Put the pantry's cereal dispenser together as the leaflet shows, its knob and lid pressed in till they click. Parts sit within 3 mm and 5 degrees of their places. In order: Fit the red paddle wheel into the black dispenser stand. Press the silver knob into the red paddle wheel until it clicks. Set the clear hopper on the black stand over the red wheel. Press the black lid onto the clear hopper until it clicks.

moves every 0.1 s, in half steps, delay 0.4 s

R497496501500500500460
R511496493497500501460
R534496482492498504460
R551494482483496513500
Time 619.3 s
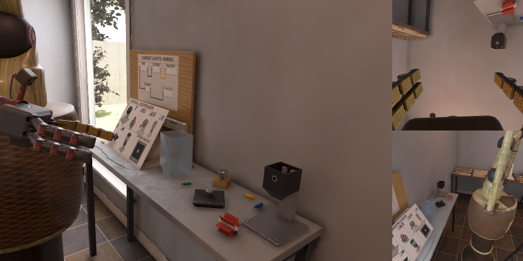C515 R457546380597525502495513599132e390425378

R559490489468494523500
R559486506457488531460
R556486520452484538460
R551488531453480543460
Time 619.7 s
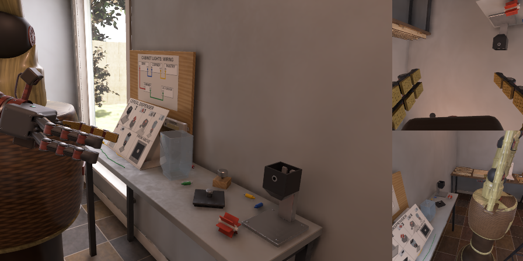C515 R462546378596528502494516598129e393424379

R547490540455476541460
R546494549457472542463
R547500557459468543500
R548506568462464541500
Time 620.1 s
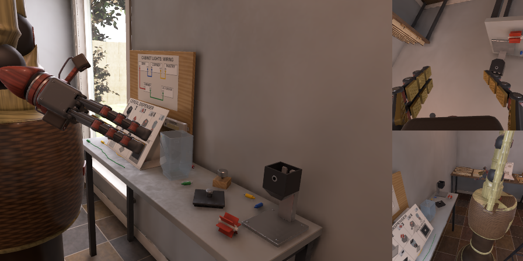C515 R475544379587550498477542588096e402410398

R549514577462460540500
R550522586463456538500
R550532592464454536500
R551542595465450532500
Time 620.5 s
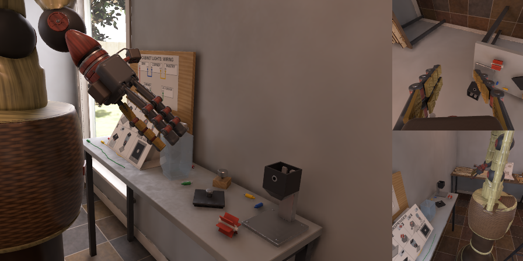C515 R486544390568573496445554564059e403400420

R551552595467448526500
R550564592468446523500
R547570589470446519500
R545578582472446518500
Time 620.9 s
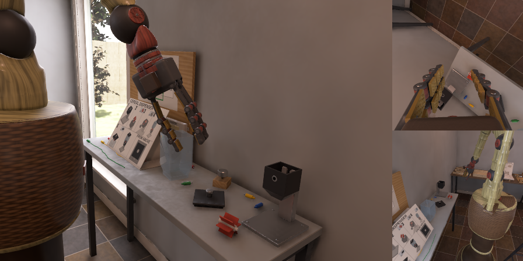C515 R498550409546588492416547527054e412400431

R544586573473446516500
R542596562472444518500
R539602550472444520500
R534602536476450519500
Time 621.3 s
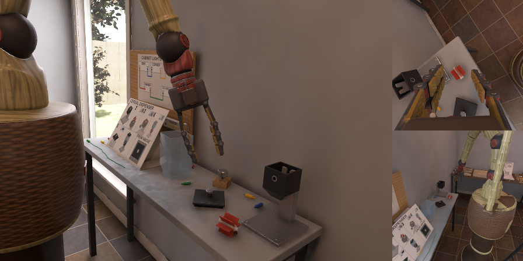C515 R510564429535593485407532481054e431409440

R529596519484460515500
R520578503492472510500
R513558494496486505500
R505532491
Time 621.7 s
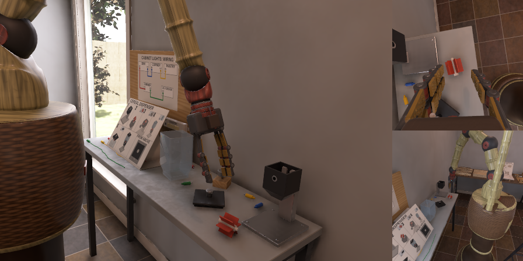C515 R520586442528594478420510441054e452425451

R500510494
hold
R496498499
hold
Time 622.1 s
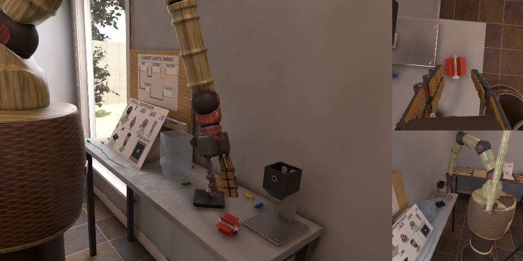C515 R525602443524594476431499428054e465440455

hold
hold
R494496498
hold
hold
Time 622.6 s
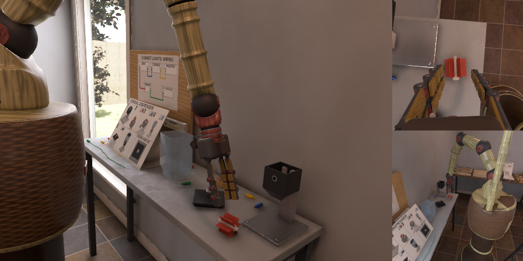C515 R525602443525594476431500428054e466441455

hold
R501500498
R508518496500498500500
R517538495
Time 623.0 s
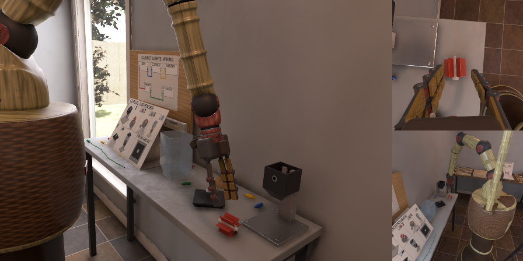C515 R525602443525594476430500428054e466441455

R518550492
R515546488
R508534490
R505520493
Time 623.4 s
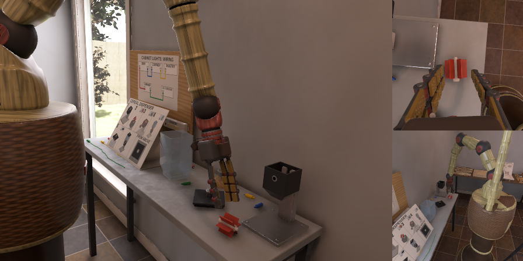C515 R526605442525594476431500428054e467443454

R499508496
hold
hold
R497498501500500500474
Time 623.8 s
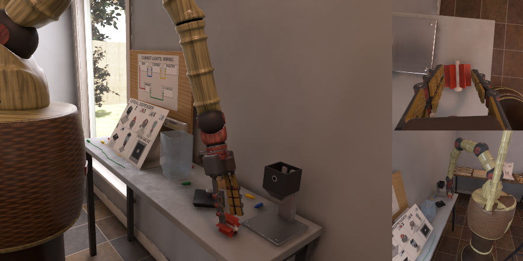C515 R530615440524594476431500428054e472452453

R497498501
hold
hold
hold
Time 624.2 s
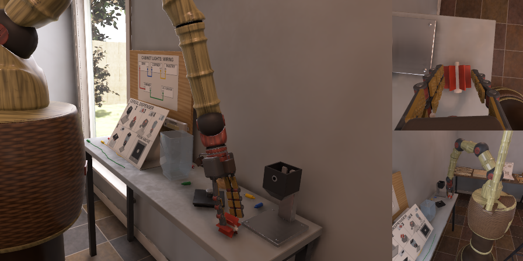C515 R530615440525594476431500428054e472454453

hold
hold
hold
hold
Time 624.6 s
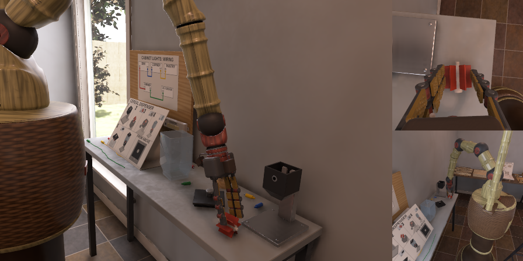C515 R530616440525594476431500428047e472454453

hold
R498472499e494484500
R496444499501498498500e484462498
R489420500501490496500e470438494
R482410502501480496500e461430490
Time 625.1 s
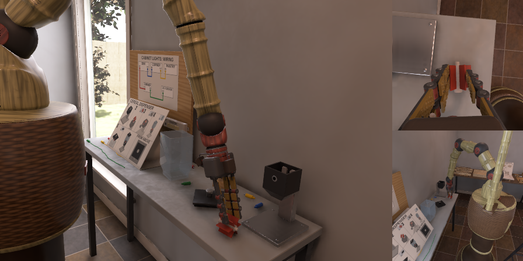C515 R530616440525594476431500428032e472454453

R478414503500472494500
R478422503500466489500
R481430506500464487500
R485432505498466487500
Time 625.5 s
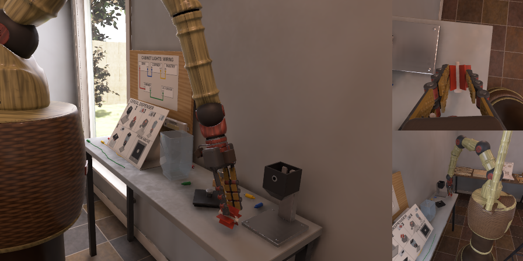C515 R529606440527594477433501425031e467445452

R491436507497466486500
R499438510497466486500
R509436510494466487500e442482490
R518436509493464489500
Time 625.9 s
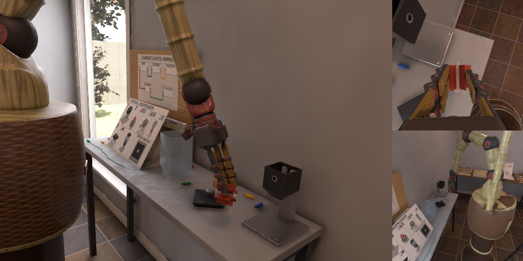C515 R525589441538591485453505412031e451433449

R530436511492462493500
R541436510492464497500
R551442512493464502500
R560448511492464506500
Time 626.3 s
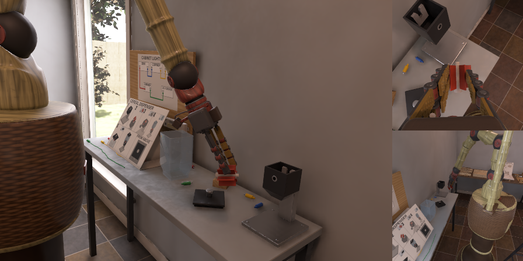C515 R525575443550586493477505403031e433429446

R566452511493464508500
R570460512494464511500
R572466511495464513500e564506493
R573472509495466513500e557528491
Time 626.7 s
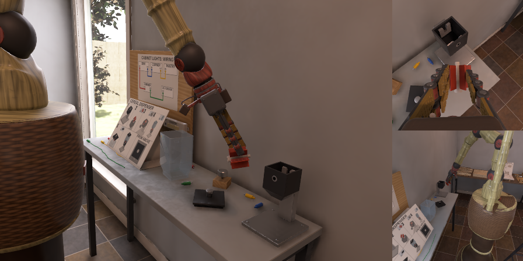C515 R533563446553585502505500400031e432423444

R570482506496466511500
R568494507499466510500
R561512507499466508500
R552526508501470504500
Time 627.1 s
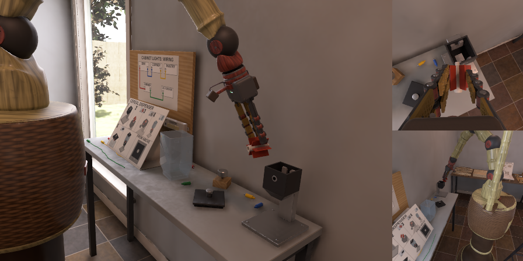C515 R549555448543590511532496405031e446417442

R532536505501480503500
R516536504500490500500
R502522501501496498500
hold
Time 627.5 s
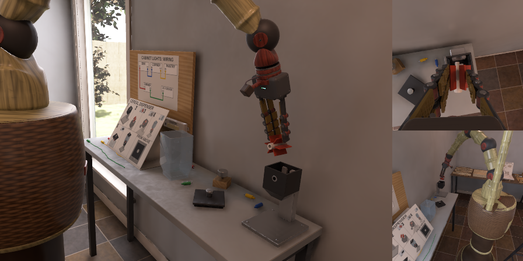C515 R563555450530594518555498416031e458427440

hold
hold
hold
hold
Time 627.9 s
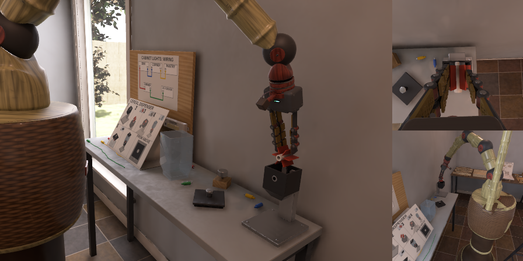C515 R569563450527594522563500423031e465435440

R499496504
hold
R497494503
hold
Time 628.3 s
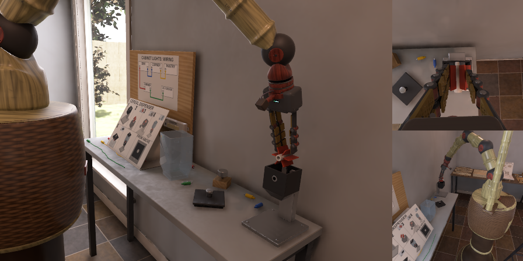C515 R568563450527594522563500422031e465435439

hold
hold
R497500503499500502500
R497502503496500505500
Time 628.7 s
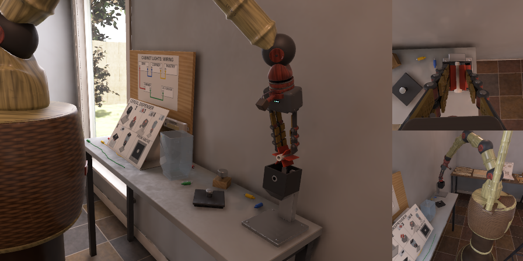C515 R569562450527594522563500422031e465435440

R497506503493500508500
R499506504490500509500
R499508504494500506500
R497506503
R496508501
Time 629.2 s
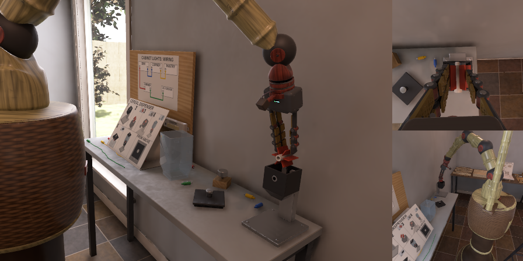C515 R569563451526594521563500422031e465436440

R496506499
R496508501
R497508501
R499508502
